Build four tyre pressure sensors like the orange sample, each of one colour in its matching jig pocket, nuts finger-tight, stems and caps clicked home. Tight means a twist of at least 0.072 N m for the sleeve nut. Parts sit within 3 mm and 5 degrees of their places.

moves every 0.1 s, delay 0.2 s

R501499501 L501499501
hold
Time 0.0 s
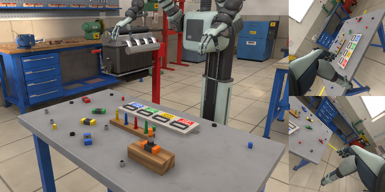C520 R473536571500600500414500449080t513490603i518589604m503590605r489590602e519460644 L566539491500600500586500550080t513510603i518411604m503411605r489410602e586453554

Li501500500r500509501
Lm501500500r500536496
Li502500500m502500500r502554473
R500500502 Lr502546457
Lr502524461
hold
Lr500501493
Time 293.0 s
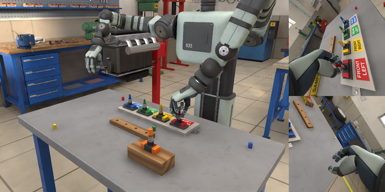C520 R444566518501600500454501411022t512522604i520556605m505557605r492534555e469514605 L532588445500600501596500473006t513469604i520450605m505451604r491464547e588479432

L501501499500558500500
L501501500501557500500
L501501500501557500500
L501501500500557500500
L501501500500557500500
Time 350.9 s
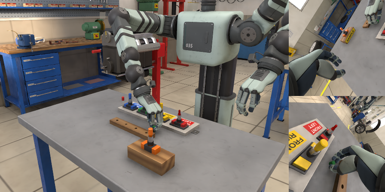C520 R510599443500600501561500420012t513527604i520551606m505552605r492534555e474507514 L572565402500600501584499554019t512477604i520445605m505445605r492466555e629464445

Rt500506498i500497498m500497498r500500499
R500499501t501510497i499495498m500496498r500500497
R500493502t501511496i499495498m500495497
R499485504500499500500
R497477512500496500500i499495498m499495498r500500498
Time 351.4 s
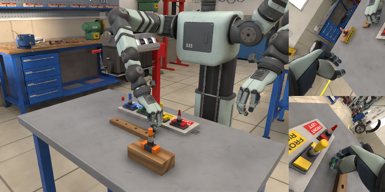C520 R510599443500600501561500420006t513530604i520548605m505549605r492534554e474507514 L572565402500600501584499554019t512477604i520445605m505445605r492466555e629464445

R494472522500493500500r500500498
R492471532500490500500r500500498e486479528
R489471539500488499500e485480533
R488472543500487499500r500500498
R489474542500486499500
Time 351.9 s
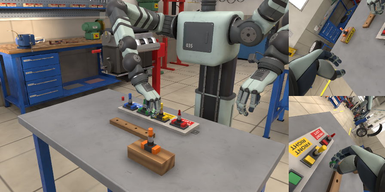C520 R507587452500600500569500428004t513531603i520548605m505548605r492534551e469496526 L572565402500600501584499554019t512477604i520445605m505445605r492466555e629464445

R490478541500486500500
R490484538500487500500i499495499r500501498
R493496525501492500500
R497507511
R499509504
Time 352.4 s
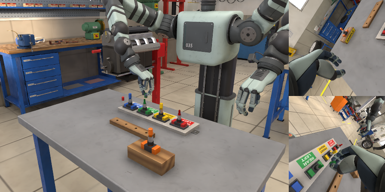C520 R502576471501600500583499444004t513531603i520548605m505548605r492534549e466488540 L572565402500600501584499554019t512477604i520445605m505445605r492466555e629464445

R500504501t500508498r500501499
hold
hold
R501501502499500496500
R500503503499500493500
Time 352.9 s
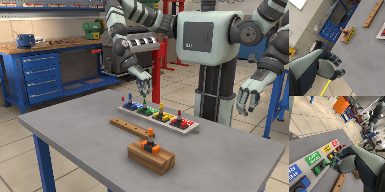C520 R501579474501600501584500446004t513530604i520547605m505548605r492536547e465488541 L572565402500600501584499554019t512477604i520445605m505445605r492466555e629464445

R499504503
R499503501
R501503501
R501504501
R501505501
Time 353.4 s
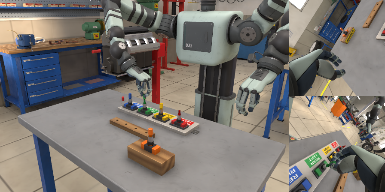C520 R501580474507600500584494446004t513530604i520547605m505548605r492536547e464491541 L572565402500600501584499554019t512477604i520445605m505445605r492466555e629464445

R500506501
R500505502
R500504502
hold
hold
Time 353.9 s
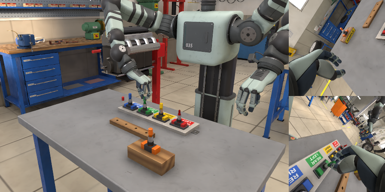C520 R501583474507600500584494446004t513530604i520547605m505548605r492536547e463493540 L572565402500600501584499554019t512477604i520445605m505445605r492466555e629464445

hold
R500500501t500514495i499493497m500494498
R500501501t501517493i498491496m500493497
R500503501t501518493i498490496m500491496r500501500
R501504501
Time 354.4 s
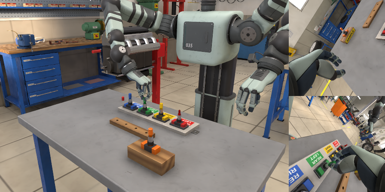C520 R501583474507600500584494446003t513531604i520547605m505548605r492536547e463493540 L572565402500600501584499554019t512477604i520445605m505445605r492466555e629464445

R501506501
R500508501
R499507501501500500500
R499506500502500500500
hold
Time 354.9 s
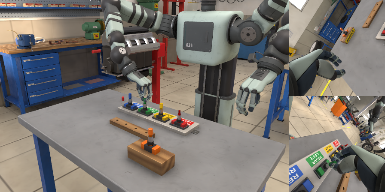C520 R501584474507600500584494446003t513531604i520546605m505548605r492537547e463494539 L572565402500600501584499554019t512477604i520445605m505445605r492466555e629464444

R499505501
R499502502501500500500
R499498502
R500497502
R500497502
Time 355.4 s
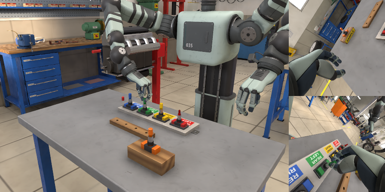C520 R501584474508600501584494446003t513531604i520546605m505548605r492537547e464494539 L572565402500600501584499554019t512477604i520445605m505445605r492466555e629464444

R501497502
hold
hold
hold
R500501501t501513495i498494498m500493497
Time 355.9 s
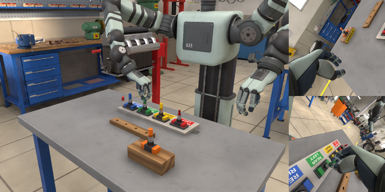C520 R501583474507600502584495446003t513531604i520546605m505548605r492537547e464493539 L572565402500600501584499554019t512477604i520445605m505445605r492466555e629464445

R500502501t500504499i499498499m500497499
Rt500499500i500501500m500501500
hold
Rm500501500
Rt500499500i500501500m500501500
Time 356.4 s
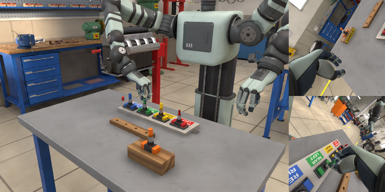C520 R501584474507600502584495446006t512529604i520548605m505549605r492537547e464493539 L572565402500600501584499554019t512477604i520445605m505445605r492466555e629464445

Rt500497500i500503500m500503500
Rt500494500i500507500m500506500r500499502
Ri500508500m500506500r500498505
Ri500505500m500503500r500498506
R500499502r500498506
R500493502t500496500i500503500m500503500r500499504
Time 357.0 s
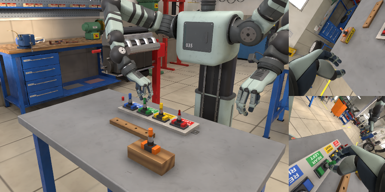C520 R501584474507600502584495446016t512525604i520554605m505555605r492536548e464493539 L572565402500600501584499554019t512477604i520445605m505445605r492466555e629464445

R499486504500501500500i500504500m500504500r500500503
R495483512500504500500i500503500e497493520
R489485522500509501500r500500501e495494531
R483495533500513501500e492498543
R479505541500516502500e492503549
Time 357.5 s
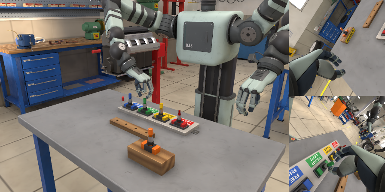C520 R500580475507600502583495445025t512521604i520559605m505559605r492534555e463491543 L572565402500600501584499554019t512477604i520445605m505445605r492466555e629464445

R477511544500517502500
R476512545501518502500
R477512544501518502500
R478511543500518502500
R478511544500518502500
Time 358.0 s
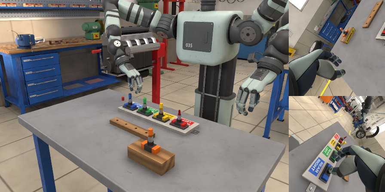C520 R489582495505600500564497423026t512520604i520559605m505560605r492534555e460493569 L572565402500600501584499554019t512477604i520445605m505445605r492466555e629464444

R478512543501517502500e516539563
R481513537501515502500
R484514531500513501500
R489515522500509501500e522561531
R495517513501505500500e510527510
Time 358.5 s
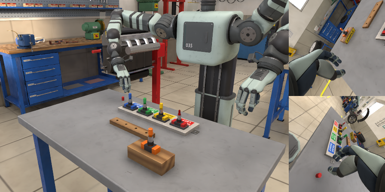C520 R477589518501600500536499407026t512520604i520559605m505560605r492534555e470519606 L572565402500600501584499554019t512477604i520445605m505445605r492466555e629464445

R498513507502502501500e501498502
R500506501
hold
hold
hold
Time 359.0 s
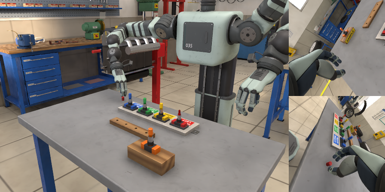C520 R475595522501600500530500405026t512520604i520559605m505560605r492534555e473526609 L572565402500600501584499554019t512477604i520445605m505445605r492466555e629464445

R501504501t500503500i500497500m500496500
R501509501t500506500i500494500m500493500
R501510501t500510500i500491500m500490500
R501507501t500502500i500499500m500499500
R501504501t501506499i499497500m500497499r500500499
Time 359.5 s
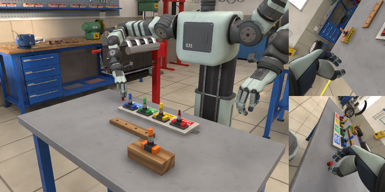C520 R475597522501600501530500405019t512523604i520555605m505555605r492534555e472524608 L572565402500600501584499554019t512477604i520445605m505445605r492466555e629464445

Rt500499500i500498500m500498500r500500501
Rt500503500i500495500m500495500r500500501
Rt500502501r500500501
Rt500502500i500499500m500499500r500500499
R501498501t501506498i499497499m500498498r500500498
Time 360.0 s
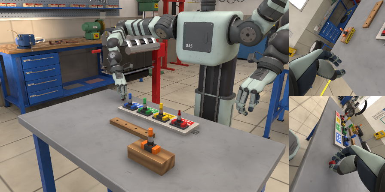C520 R475599522500600500530500404009t513528604i520550605m505550605r492534556e471523607 L572565402500600501584499554019t512477604i520445605m505445605r492466555e629464445

R501491500t501510496i499495498m500496497r500500497
R503484497500499500500
R511479487500497500500i499494498m500495498r500500498
R519478476500495500500m500496499r500500498
R526482467500493500500r500500498
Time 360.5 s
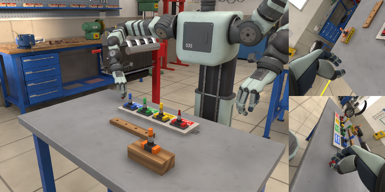C520 R476595521500600500530500405005t513531603i520549605m505548604r492534553e470520606 L572565402500600501584499554019t512477604i520445605m505445605r492466555e629464445

R531486460500492500500r500500498
R534488457500491499500r500500498
R534488457499491499500
R533487458499492499500r500500498
R532487459499492500500
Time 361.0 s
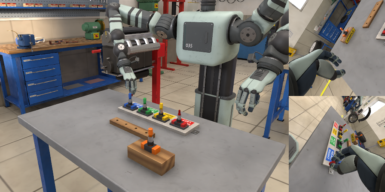C520 R490587502501600501543501410005t513531603i520548605m505548605r492534550e460496575 L572565402500600501584499554019t512477604i520445605m505445605r492466555e629464445

R532488459499492500500
R532488458499492500500r500501498
R532488458499492499500
R532487458499492499500e515495452
R532487460499492500500e517497455
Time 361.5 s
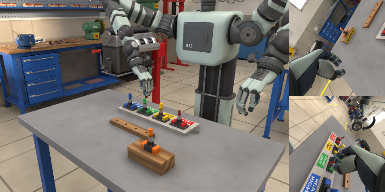C520 R506581480501600500556500417005t513531603i520548605m505548605r492534548e464488545 L572565402500600501584499554019t512477604i520445605m505445605r492466555e629464445

R531488460499492500500r500501500
R531488460500491500500
R531489459500491499500
R530493461499492499500
R527500465499493499500
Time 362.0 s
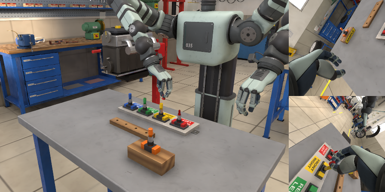C520 R521575460502600500566499425005t513531603i520548605m505548605r492535547e473486527 L572565402500600501584499554019t512477604i520445605m505445605r492466555e629464445

R517508478
R507513491
R500511500499500500500
R499504502
hold
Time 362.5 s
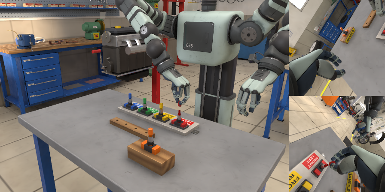C520 R533578445503600500574498432005t513531603i520548605m505548605r492536547e482491512 L572565401500600501584499554019t512477604i520445605m505445605r492466555e629464445

hold
R500500501498500498500
R499501502497500495500
R497503503497500493500
R498502502497500493500
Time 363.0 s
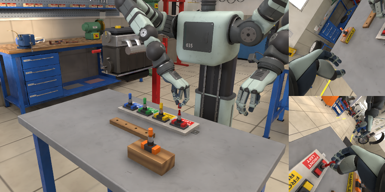C520 R533578445505600498574495432005t513531603i520548605m505548605r492536547e480492513 L572565402500600501584499554019t512477604i520445605m505445605r492466555e629464445

R499502501
R500502501
R501503501
R501504501
R500505502
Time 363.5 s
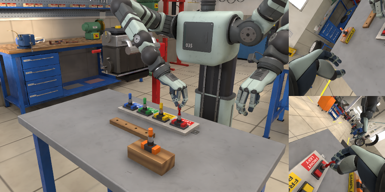C520 R532580445512599495573488433005t513531603i520548605m505548605r492536547e478495515 L572565402500600501584499554019t512477604i520445605m505445605r492466555e629464445

R500506502e497510499
R500505502e498508499
R500504501
R500501501499500500500
hold
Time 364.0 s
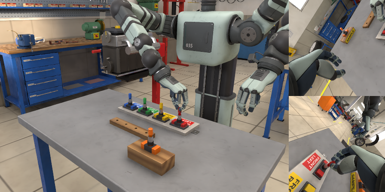C520 R532583445512599495573488433005t513531603i520548605m505548605r492536547e477498514 L572565402500600501584499554019t512477604i520445605m505445605r492466555e629464445

hold
hold
R500500501t500513496i498492497m500494497
R500501501t501515494i498491496m500493496
R500503502t501516494
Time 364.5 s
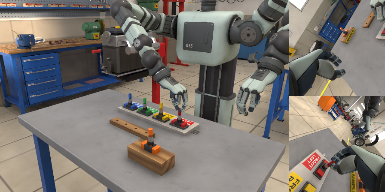C520 R532583445512599495573487433005t513531603i520548605m505548605r492536547e477499514 L572565402500600501584499554019t512477604i520445605m505445605r492466555e629464445

R500504502m499492497
R499506502
R499508502
R499508502
R500506502
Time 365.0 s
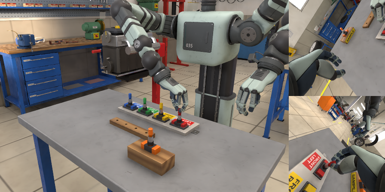C520 R532584445512599494573487433003t511531603i520548604m505548605r492536547e477499514 L572565402500600501584499554019t512477604i520445605m505445605r492466555e629464445

R500502502
R500498502
R500497502
R500496502
hold
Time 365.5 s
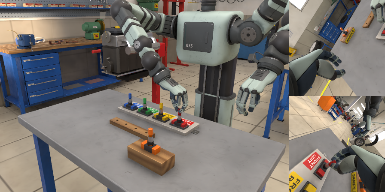C520 R532584445512599495573487433003t511532603i520548604m504548605r492536547e477499514 L572565402500600501584499554019t512477604i520445605m505445605r492466555e629464445

hold
R500499501
hold
Rt504515495i498491497m500492496
Rt503511496i499493498m500494497
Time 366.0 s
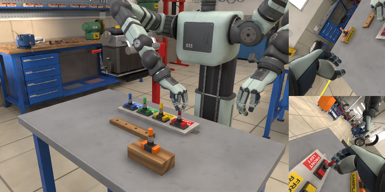C520 R532583445512599495573487433003t511532603i520548604m504548605r492536547e477498514 L572565402500600501584499554019t512477604i520445605m505445605r492466555e629464445

R500500502t501504499i500498499m500498499
R500501502t499500500i500500499m500501500
Rt499499500
Ri499501500m500501500
R500500501t500499499i500501500m500501500
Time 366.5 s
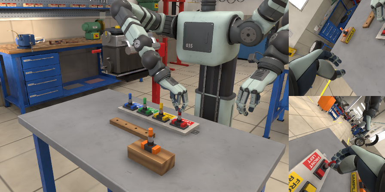C520 R532583445512599495573487433006t512530604i520549604m504549605r492536547e477499514 L572565402500600501584499554019t512477604i520445605m505445605r492466555e629464445

Rt500497499i500503500m500503500
Rt500496499i500504500m500505500
Ri500504500
Rt500497501m500504500r500499503
Rt501498501i500501501m501502500r500499504
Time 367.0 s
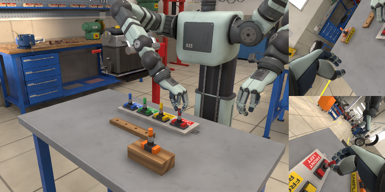C520 R532584445512599495573487433011t511528603i520552604m504552605r492536547e477499514 L572565402500600501584499554019t512477604i520445605m505445605r492466555e629464445

R500498502t501496502i500503501m501503500r500499504
R499492503t501493501i500506501m501506500r500499505
R495485505500501500500t501490501i500509500m501509500r500499504
R484483515501506500500t501491500i500509500m500509500
R472485525501512500500m500506500r500500502
